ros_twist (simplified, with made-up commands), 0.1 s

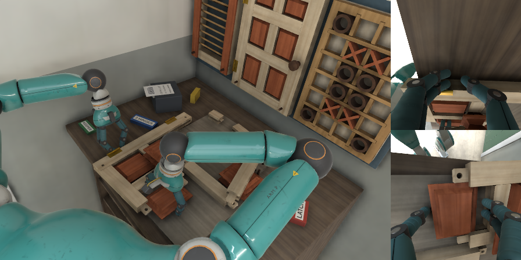R 343 -74 37, 10 14 -99, 50 85 17, 97, tips 0 -58 145, 12 56 147, -12 56 147. L 506 152 32, -17 -29 -94, 86 -51 0, 18, tips 0 18 146, 12 -17 147, -12 -17 147. Base. Camera -155 -243 742, 75 14 -65, 24 -97 6

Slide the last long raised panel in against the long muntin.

right_twist: {linear: {x: -0.007, y: 0.019, z: 0.018}, angular: {x: 0.43, y: -0.12, z: 0.03}}
right_gripper: {position: 0.098}
right_thumb: {thumb_x: 0.000, thumb_y: 0.000, thumb_z: 0.000}
right_index: {index_x: 0.000, index_y: 0.000, index_z: 0.000}
right_middle: {middle_x: 0.000, middle_y: 0.000, middle_z: 0.000}
left_twist: {linear: {x: 0.000, y: 0.000, z: 0.000}, angular: {x: 0.00, y: 0.00, z: 0.00}}
left_gripper: {position: 0.018}
left_thumb: {thumb_x: 0.000, thumb_y: 0.000, thumb_z: 0.000}
left_index: {index_x: 0.000, index_y: 0.000, index_z: 0.000}
left_middle: {middle_x: 0.000, middle_y: 0.000, middle_z: 0.000}
cmd_vel: {linear: {x: 0.000, y: 0.000}, angular: {z: 0.00}}
